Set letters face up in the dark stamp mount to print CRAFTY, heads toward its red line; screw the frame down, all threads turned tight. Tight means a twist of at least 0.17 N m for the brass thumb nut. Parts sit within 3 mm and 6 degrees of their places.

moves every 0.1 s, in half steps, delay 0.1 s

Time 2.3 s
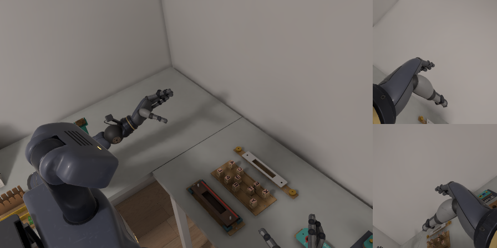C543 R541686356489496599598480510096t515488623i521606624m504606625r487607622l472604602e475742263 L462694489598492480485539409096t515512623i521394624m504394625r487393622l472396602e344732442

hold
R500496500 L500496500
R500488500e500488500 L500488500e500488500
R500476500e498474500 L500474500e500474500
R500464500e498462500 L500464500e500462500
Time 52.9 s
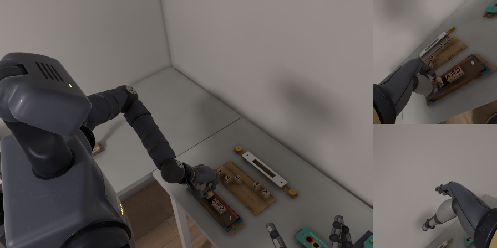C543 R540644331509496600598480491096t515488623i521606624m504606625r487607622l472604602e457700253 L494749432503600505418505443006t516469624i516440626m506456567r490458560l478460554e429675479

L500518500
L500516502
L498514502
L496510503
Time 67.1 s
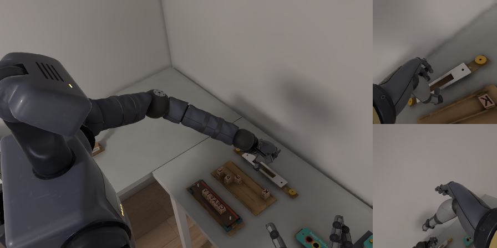C543 R540644331509496600598480491096t515488623i521606624m504606625r487607622l472604602e457700253 L549754462500600500419500442028t516483607i516423607m506456575r490460566l479461559e457672465

hold
hold
hold
L495510497
L495522495
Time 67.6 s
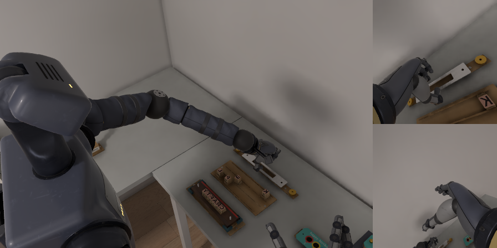C543 R540644331509496600598480491096t515488623i521606624m504606625r487607622l472604602e457700253 L549755462500600501419500442029t516483607i516423607m506456575r490460566l479461559e457672465

L497530495
L500530498
L500526500
L500516500
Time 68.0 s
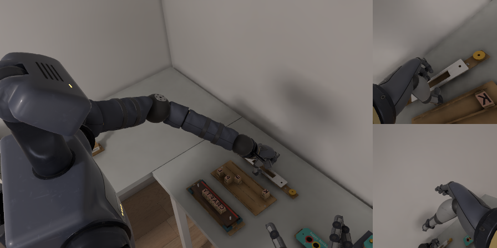C543 R540644331509496600598480491096t515488623i521606624m504606625r487607622l472604602e457700253 L548760461500600500419500442029t516483607i516423607m506456575r490460566l479461559e458676462

hold
hold
hold
Lt501495500i501505501
hold
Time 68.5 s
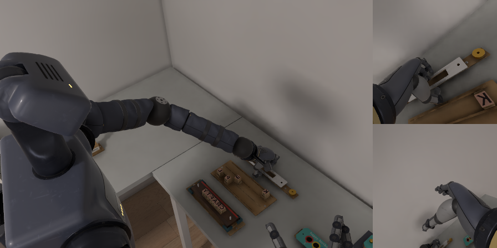C543 R540644331509496600598480491096t515488623i521606624m504606625r487607622l472604602e457700253 L548762461500600501419500442029t516483607i516423607m506456575r490460566l479461559e458677461

Li500505500
Lt500497500i500505500
Li501505500
Li501505500
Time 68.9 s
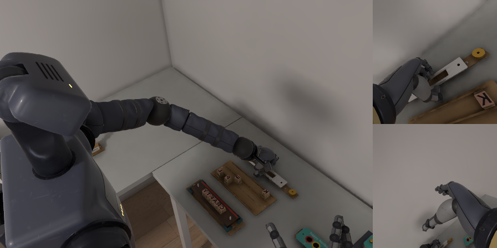C543 R540644331509496600598480491096t515488623i521606624m504606625r487607622l472604602e457700253 L548762461500600501419500442020t517478607i517430608m506456575r490460566l479461559e458677461

Lt499502499i500501499m500500499
Lt500499499i500502498m500500498r500500498l500500499
L500498500t500498499i500502499m500500497r500500497l500500498
L500490500t501496499i501504499m500500497l501500497e501488506
L500478500t500496499i501506499m500500497r500500497
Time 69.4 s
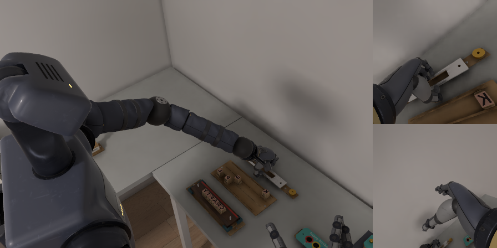C543 R540644331509496600598480491096t515488623i521606624m504606625r487607622l472604602e457700253 L548762461500600501419500442019t516478606i517432607m506456573r490460565l479461558e458677461

L500464500t500495499i501507498m500500497r500500497l501499497
L488456490i501508497m500500497r500500497
L466452476m500500497r500500497l500500498
L445460463m500500497r500500497l500500498
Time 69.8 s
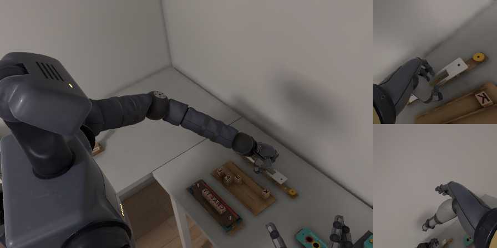C543 R540644331509496600598480491096t515488623i521606624m504606625r487607622l472604602e457700253 L548757461500600501419500442019t517478607i517432608m507456569r490460562l479460555e456673465

L428480450e458492535
L420496439498500500500t499495497m500500497r500499498l500499498e459500527
L417502438e461510518
L417504438e464512514
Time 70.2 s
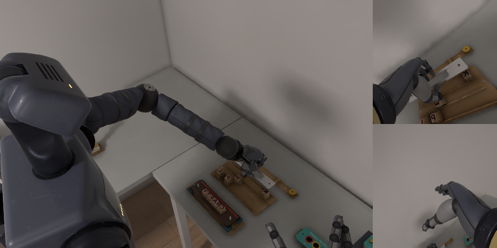C543 R539644332509496600598480491096t515488623i521606624m504606625r487607622l472604602e457700253 L533750450501600500419501442019t517478608i517432608m507456566r490460558l479460553e448671473

L416504440m500499498r499499499l500499499e468512511
L416502440e471514506
L416504440e474516503
L424504442r500499499
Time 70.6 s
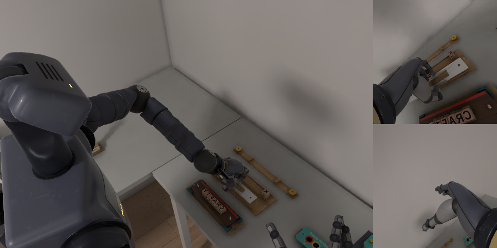C543 R540644332509496600598480491096t515488623i521606624m504606625r487607622l472604602e457700253 L515751437501600500419501442019t517478607i517432608m507455563r490458557l478459551e440674475

L435502452
L449502464
L466502476
L483502485
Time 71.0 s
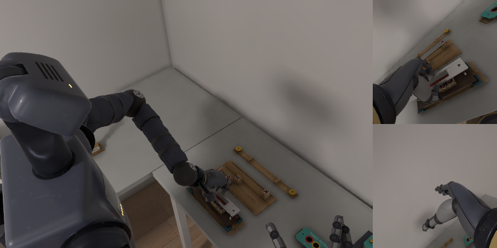C543 R540644331509496600598480491096t515488623i521606624m504606625r487607622l472604602e457700253 L501751427500600500419500442019t517478607i517432608m507455563r490458556l478459551e436678475

L493502495
L500502498
hold
hold
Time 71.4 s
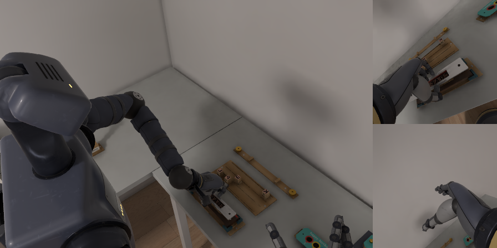C543 R540644331509496600598480491096t515488623i521606624m504606625r487607622l472604602e457700253 L499752425500600500419500442019t517478607i517432608m507455563r490458556l478459551e435679475

hold
L502506502500500502500
L505514503499500504500e510498498
L503514504
L500510502500500502500
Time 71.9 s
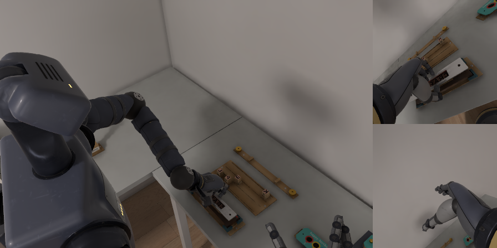C543 R539644331509496600598480491096t515488623i521606624m504606625r487607622l472604602e457700253 L499753425499600500419499442019t517478607i517432608m507455563r490458556l478459551e436679474

L498510500
L500510500
L500512500
L500512498
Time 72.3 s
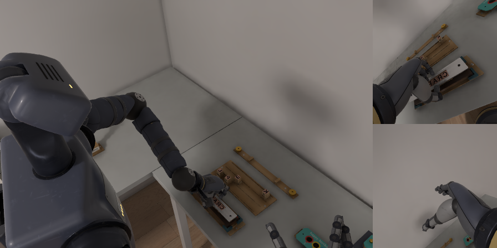C543 R539644331509496600598480491096t515488623i521606624m504606625r487607622l472604602e457700253 L499756425498600500419498442019t517478607i517432608m507455563r490458556l478459551e436680474

L500514500
L500514500
L500510500
L500504500
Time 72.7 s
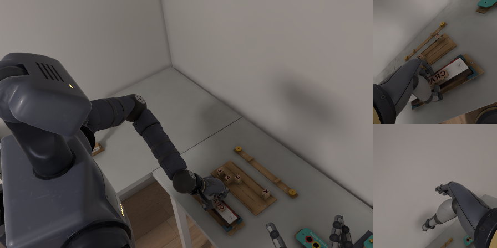C543 R540644331509496600598480491096t515488623i521606624m504606625r487607622l472604602e457700253 L499759425498600500419498442019t517478607i517432608m507455563r490458556l478459551e436681473

hold
L500502500
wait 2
Lt499497499i500504499
Lt500501500i500501500
Lt500502500i500499500
Lt500503500i500497500
Lt499504500i499495500
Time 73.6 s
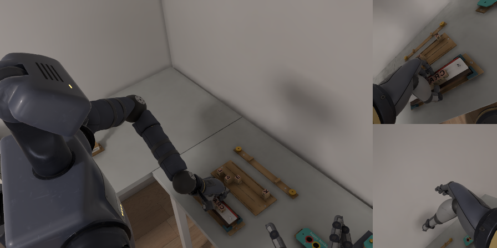C543 R540644331509496600598480491096t515488623i521606624m504606625r487607622l472604602e457700253 L499759425498600500419498442020t517479607i517432608m507455563r490458556l478459551e436681473

Lt499506500i499491500m500501503r500501502l500501501
Lt499503500i499491500m500501507r500501504l501503503
Li499493500m500502507l500502505
Li500498500m500500506r500501507l500501503
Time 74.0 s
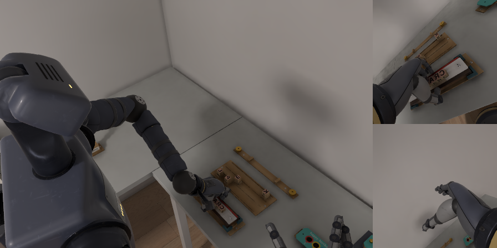C543 R539644331509496600598480491096t515488623i521606624m504606625r487607622l472604602e457700253 L499759425498600500419498442029t516484607i516423608m507456566r490459558l478460552e436681473

Li500501500m500500505r500501505l500500502
L500498500i500502500r500501505l501500502
L500494500r500500502
L500486500m500500502
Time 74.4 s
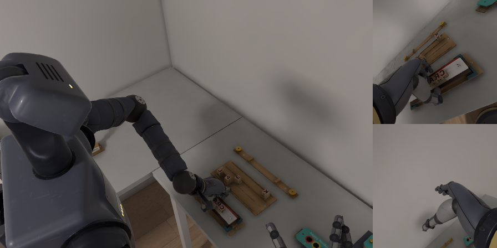C543 R540644331509496600598480491096t515488623i521606624m504606625r487607622l472604602e457700253 L499759425498600500419498442030t516484607i516422608m507457573r490460565l478461556e436681473

L500470500l500500502
L504456511500496498500e501476514
L511446532500492498500l500500502
L515444544502490498500
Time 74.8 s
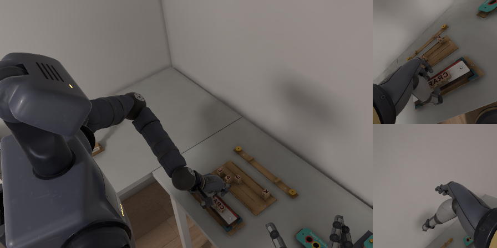C543 R540644331509496600598480491096t515488623i521606624m504606625r487607622l472604602e457700253 L500753426498600500419499441029t516484607i516422608m507457575r490460566l479461558e436679475

L517448541502490498500
L512464528
L505484513500498500500
hold
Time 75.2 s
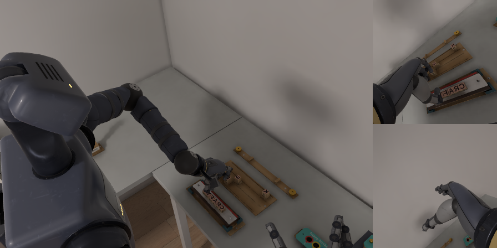C543 R540644332509496600598480491096t515488623i521606624m504606625r487607622l472604602e457700253 L503743434500600500423500436029t516484607i516422608m507457575r490460566l479461559e434673479

hold
hold
Lt501501503i500497505m499500503
Lt502508512i501488514m499495522
Lt501518516i503479516m498473543
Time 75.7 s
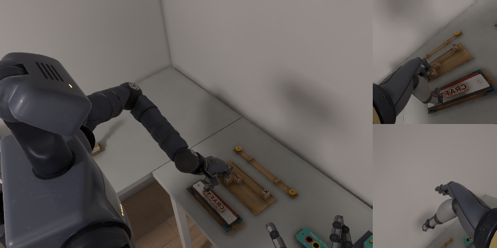C543 R540644332509496600598480491096t515488623i521606624m504606625r487607622l472604602e457700253 L503743435500600500423500436031t516485609i516420611m506457577r490460566l479461559e434672479

Lt497524511i505477509m499448544
Lt499519504i505489503m500449526
Lt500511500i505497501m503463508
Lt500505499i503498500m502482500
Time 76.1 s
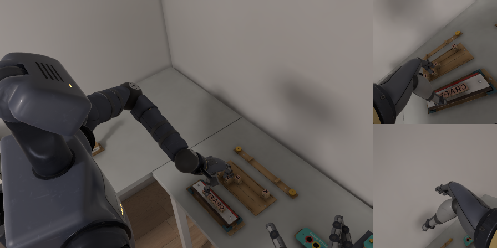C543 R540644331509496600598480491096t515488623i521606624m504606625r487607622l472604602e457700253 L503743435500600500423500436093t515509623i521396624m505406625r490460566l479461559e434672479

hold
hold
L512500528500492500500t500491501i501507501m500505500
L525502560502484500500t500482502i501516501m500513500
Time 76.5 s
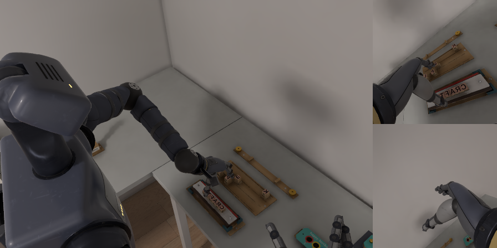C543 R540644331509496600598480491096t515488623i521606624m504606625r487607622l472604602e457700253 L503743435500600500424500436096t515512623i523395624m506394625r490460566l479461559e434672479

L534504583502478498500t500483501m500513500e496484509
L536504595502474498500t500486500i500511500m500512500e500482508
L538504600502472498500t500488500i500512500m500512500e501486506
L540504600504472497500t500488500i500512500m500512500
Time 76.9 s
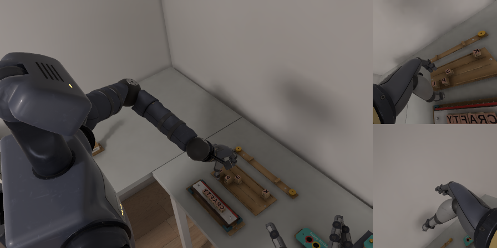C543 R540644332509497600598480491096t515488623i521606624m504606625r487607622l472604602e457700253 L511743453501600501436502423066t515492624i524412625m506410625r490460566l479461559e433670480

L540504600504474497500t500494500i500510500m500512500
L539504598504474497500t500497500m500505500
L539508598504474499500t500498500m500505500
L538516594502476500500t500498500i500502500m500501500e530500488
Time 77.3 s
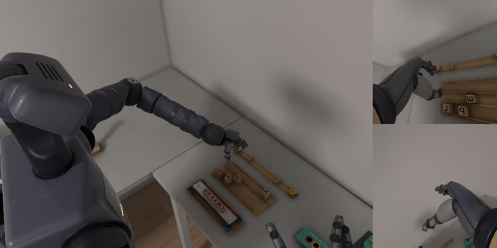C543 R540644331509496600598480491096t515488623i521606624m504606625r487607622l472604602e457700253 L518744472502600503450504413046t515484624i524424625m506422625r490460566l479461559e435669480

L531528579502484498500i500501500m500502500
L525538562502492498500t500498500i500502500m500501500
L515536540t500499500i500499500
L508524521i500499500
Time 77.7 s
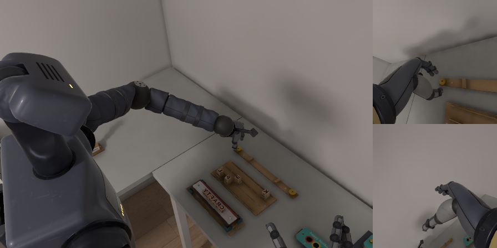C543 R540644332509497600598480491096t515488623i521606624m504606625r487607622l472604602e457700253 L526751491502600504462504408041t515482624i524426625m506424625r490460566l479461559e441670477

L504512507
L500506502
hold
hold
